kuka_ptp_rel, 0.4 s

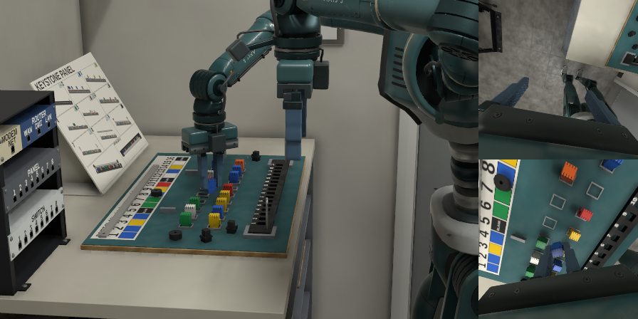R joints 97 29 -121 86 -82 62 107, 506 -164 953, 1 0 -100, -81 -59 0, 21. L joints -10 110 29 134 117 -89 51, 292 297 1180, 0 0 -100, 0 -100 0, 110. Torso joints 500. Base. Camera 216 1381 1487, 14 -95 -30, -99 -14 -2

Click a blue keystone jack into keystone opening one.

R: PTP_REL {A1 0.76, A2 -1.12, A3 0.33, A4 8.24, A5 -3.26, A6 -0.28, A7 -34.13}
R: GRIP(0.4)
L: PTP_REL {A1 -0.06, A2 -0.02, A3 -0.05, A4 0.06, A5 -0.09, A6 0.08, A7 0.04}
